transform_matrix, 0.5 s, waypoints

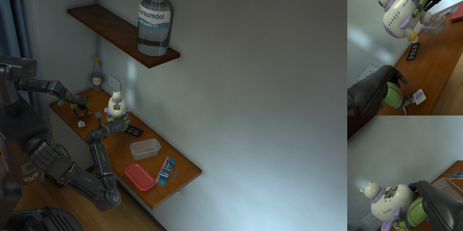R 501 -49 202, 58 78 -22, 80 -60 2, 73, tips 15 3 125, 22 92 126, 4 90 125, -12 85 121, -28 104 102. L 428 182 94, 12 0 -99, -90 43 -11, 17, tips 15 -25 124, 15 -69 125, 6 -44 74, -10 -40 66, -21 -39 59. Base. Camera -292 -1062 1271, 61 49 -62, 71 -70 14
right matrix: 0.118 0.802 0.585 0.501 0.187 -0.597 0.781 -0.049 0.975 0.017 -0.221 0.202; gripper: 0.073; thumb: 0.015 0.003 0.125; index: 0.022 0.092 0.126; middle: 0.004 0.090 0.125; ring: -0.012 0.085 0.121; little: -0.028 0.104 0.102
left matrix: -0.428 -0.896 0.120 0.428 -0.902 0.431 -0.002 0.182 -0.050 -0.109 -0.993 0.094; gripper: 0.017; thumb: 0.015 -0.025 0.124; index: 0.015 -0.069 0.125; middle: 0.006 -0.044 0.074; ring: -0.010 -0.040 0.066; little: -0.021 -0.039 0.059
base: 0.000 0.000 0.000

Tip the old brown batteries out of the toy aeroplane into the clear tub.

right matrix: 0.152 0.811 0.565 0.534 0.126 -0.583 0.803 -0.147 0.980 -0.051 -0.191 0.194; gripper: 0.058; thumb: 0.021 0.057 0.112; index: 0.020 0.055 0.122; middle: 0.006 0.070 0.122; little: -0.028 0.105 0.101
left matrix: -0.428 -0.896 0.120 0.428 -0.903 0.431 -0.001 0.181 -0.050 -0.109 -0.993 0.094; gripper: 0.016; middle: 0.006 -0.043 0.074; little: -0.021 -0.039 0.060
